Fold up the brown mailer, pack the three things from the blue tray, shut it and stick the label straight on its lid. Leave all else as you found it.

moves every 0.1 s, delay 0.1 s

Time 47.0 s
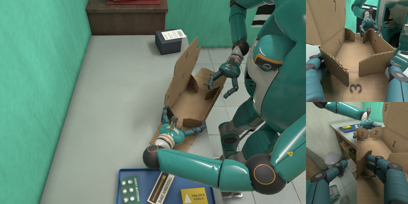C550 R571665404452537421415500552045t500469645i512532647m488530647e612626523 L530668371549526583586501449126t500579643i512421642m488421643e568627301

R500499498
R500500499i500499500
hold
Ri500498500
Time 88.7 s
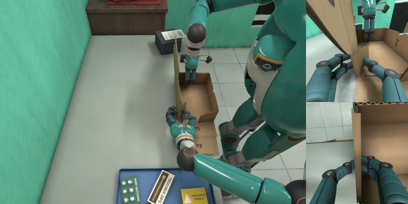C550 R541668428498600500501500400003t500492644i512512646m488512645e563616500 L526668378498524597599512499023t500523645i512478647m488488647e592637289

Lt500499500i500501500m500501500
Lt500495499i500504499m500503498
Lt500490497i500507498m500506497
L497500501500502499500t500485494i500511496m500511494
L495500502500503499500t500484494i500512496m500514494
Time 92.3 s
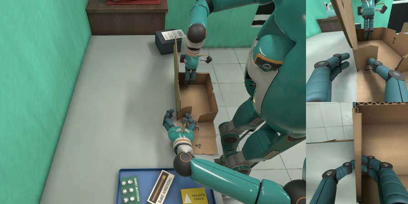C550 R541668428498600500501500400003t500492644i512512646m488511645e563616500 L525668372500524597599512497043t500534646i512475647m488474647e592636288

L513495461t500495500e516488479
L513494466t500496500e516489482
L511497476e513493487
L506496487
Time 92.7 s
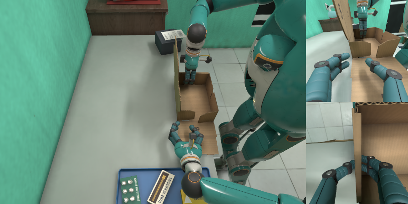C550 R541668428498600500501500400003t500492644i512512646m488511645e563616499 L531666357500524597599512497037t500528646i512475647m488474647e599632280

L503500495
hold
hold
hold
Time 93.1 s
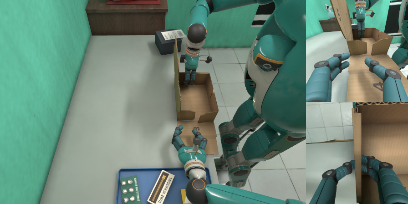C550 R541668428498600500501500400003t500492644i512512646m488511645e563616499 L532665353500524597599512497036t500527646i512475647m488474647e601630278

Rt500514494i500489496m500486494 L509498499500500502500
Rt500501500i500499500m500499500 L520496498500499504500
Rt500499500i500501500m500501500 L535494495499497508500
Rt500498500i500503500m500503500 L547493494499496512500
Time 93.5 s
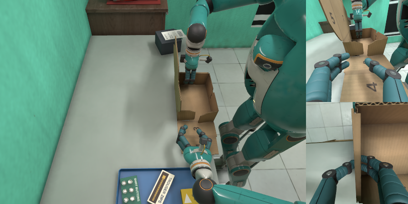C550 R541668428498600500501500400004t500491645i512513646m488512646e563616500 L536664353499524597599515497036t500527646i512475647m488474647e605630276

R500499499t500497499i500503499m500503499 L550496493499495516500
R499498498t500490500i500508500m500508500 L546501492498494519500e562491491
R498498494500501500500t500478500i500516500m500516501 L537509491498493521500e558497501
R498499492500502499500t500474501i500522501m500523501 L530515490498493523500
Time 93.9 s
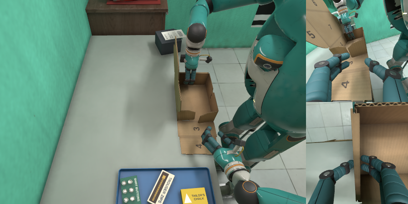C550 R541668427498600500501500400017t500484645i512518646m488518646e563615499 L558663350485526595592540504036t500527646i512475647m488474647e630626270

R498503491i500517501m500517501 L528517491497492525500
R498508492500501499500t500490500i500510500 L528518491497492525500
R499512494m500504500 L527519491497492524500
R499513497 L525519491497493524500
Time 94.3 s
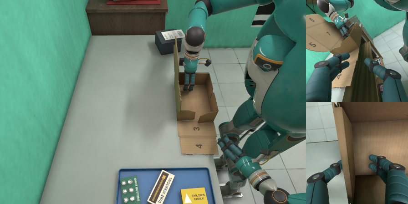C550 R540669424500600500499500400057t500462645i512537647m488536647e561617496 L568669347468521592574567510036t500527646i512475647m488474647e654629278

R500510499 L518520491497493525500
R500511501 L509521490497493525500
R500511501i500504501m500504501 L500522490497492524500
Ri500505502m500506502 L493522489497493524500e495523531
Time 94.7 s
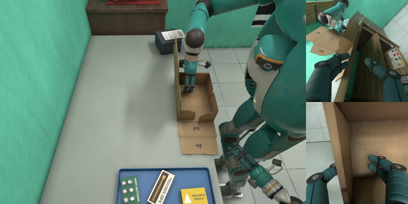C550 R540671423499600498499498400056t500461645i512535645m488534645e562618495 L576679342451508587539591514036t500527646i512475647m488474647e669636295

Rm500507502 L490522489497493524500e485523524
Ri500507503m500508502 L489522489497493524500e480523523
Ri500508503 L486518494497494521500
Rm500509503 L481512501497496516500
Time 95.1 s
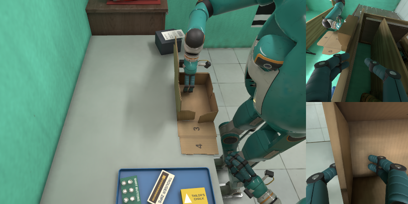C550 R540671422499600497499497400056t500461645i512534645m488534645e562618496 L572688337441491581504599513036t500527646i512475647m488474647e664646307

Ri500509503m500510503 L476506507498497509500
Ri500509503m500511503 L474502512
Ri500510503 L478499511
Ri500510503m500512502 L485498508500500500500
